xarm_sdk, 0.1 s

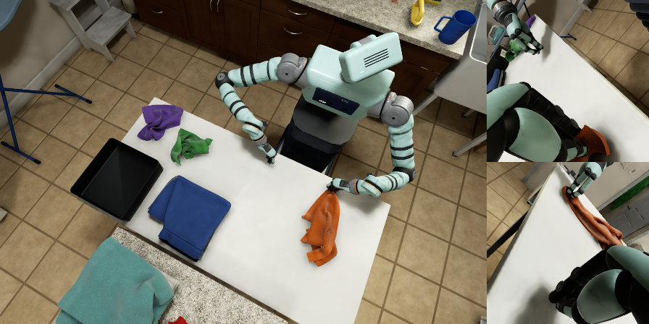R 423 -153 827, 11 11 -99, 31 94 14, 0, tips 10 39 102, 19 40 105, 2 44 106. L 425 161 828, 11 -5 -99, -3 100 -5, 1, tips 13 -29 104, 18 -42 105, 4 -43 104. Base. Camera 923 -51 2014, -34 -16 -93, -45 89 1
right.set_servo_cartesian([423.2, -153.1, 826.6, 171.9, 3.9, 161.4])
right.set_gripper_position(0)
right.move_thumb(9.8, 39.3, 101.7)
right.move_index(19.5, 39.6, 104.7)
right.move_middle(2.5, 44.0, 105.6)
left.set_servo_cartesian([424.7, 160.9, 827.9, -176.9, 6.1, -177.7])
left.set_gripper_position(9)
left.move_thumb(12.9, -29.0, 104.5)
left.move_index(17.9, -41.6, 105.3)
left.move_middle(3.6, -43.3, 104.3)
base.move(0.0, 0.0, 0.0)

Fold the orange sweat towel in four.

right.set_servo_cartesian([424.7, -155.3, 832.2, 172.0, 3.4, 160.9])
right.set_gripper_position(211)
right.move_thumb(8.8, 16.3, 104.7)
right.move_index(20.5, 59.6, 107.7)
right.move_middle(1.5, 63.0, 107.6)
left.set_servo_cartesian([432.5, 159.6, 840.5, -176.9, 6.0, -177.2])
left.set_gripper_position(3)
left.move_thumb(18.2, -67.9, 81.4)
left.move_index(14.4, -15.4, 89.2)
left.move_middle(4.3, -32.7, 98.2)
base.move(0.2, 0.0, 0.0)
